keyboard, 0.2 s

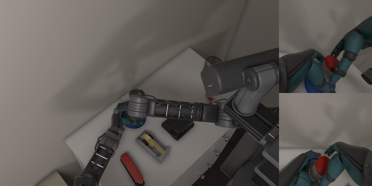R -16 1142 639, 0 100 0, -2 0 100, 90, tips 13 -6 124, 24 99 125, 7 100 125, -10 40 62. L -18 1192 639, 77 42 48, 53 -1 -85, 96, tips 14 11 123, 24 -103 125, 6 -102 126, -10 -42 62. Camera 1240, 0 85 53, 100 -1 0

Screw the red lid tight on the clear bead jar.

R> r12 x4 thumb 0 1 1 ring 0 0 2 L> ring 0 1 1
